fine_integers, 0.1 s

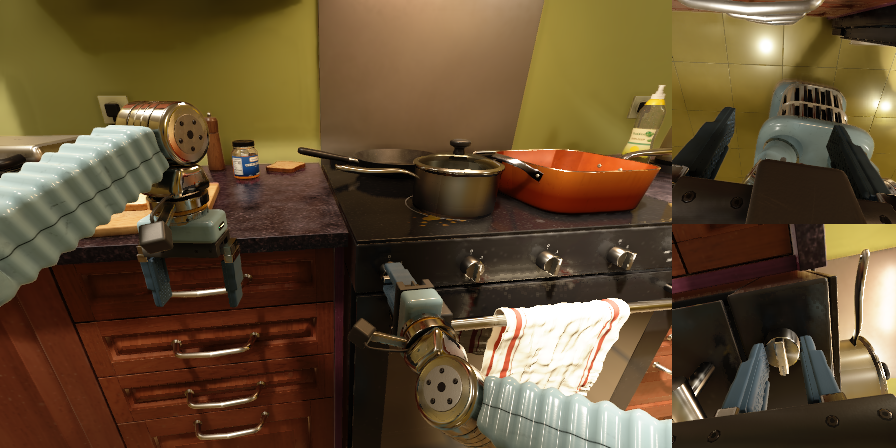R 501 -91 855, 99 15 0, 0 1 100, 33. L 424 203 878, 0 0 -100, 0 -100 0, 94. Camera 64 1 1141, 92 1 -39, 1 -100 0
50082,-9080,85458,11254,13241,13153,3303,42416,20267,87832,31414,-2,-25,9400

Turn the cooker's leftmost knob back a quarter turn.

50111,-9068,85408,11219,13191,13119,3995,42447,20256,87810,31416,-1,-15,9400
